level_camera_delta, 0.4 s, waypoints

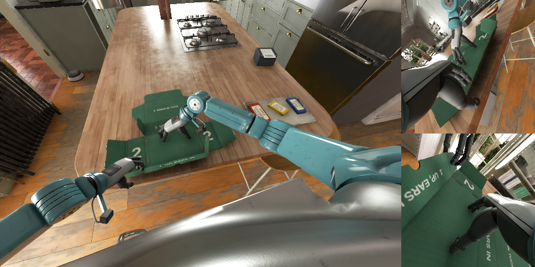R -109 541 357, -1 100 1, -99 -1 -10, 96, tips 15 -10 124, 21 104 125, 5 102 123. L -234 511 175, 5 99 12, -37 13 -92, 45, tips 15 -16 125, 22 -77 125, 4 -77 125. Base. Head -18 55. Camera 1476, 0 82 58, 100 0 0

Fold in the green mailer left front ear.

R505518500499500496500t500500500i500500500m498503503 L495495509510505495499t500500500i499500500m500500500 B500500500
